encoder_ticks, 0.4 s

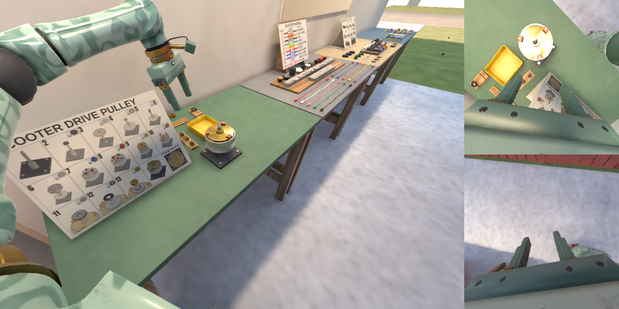R joints 107 83 -97 126 124 -136 3, 367 -458 182, 1 -42 -91, -100 2 -2, 46. L joints 116 52 -100 72 142 -107 150, 576 356 264, 11 -20 -97, -99 -10 -9, 75. Torso joints 321. Base. Camera 149 29 521, 67 25 -70, 35 -94 0
3260,2988,941,3484,3459,496,2083,46,3365,2634,915,2865,3659,835,3750,75,321,0,0,2048

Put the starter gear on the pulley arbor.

3260,2988,940,3484,3459,496,2084,46,3441,2767,921,2783,3739,768,3856,75,321,0,0,2048
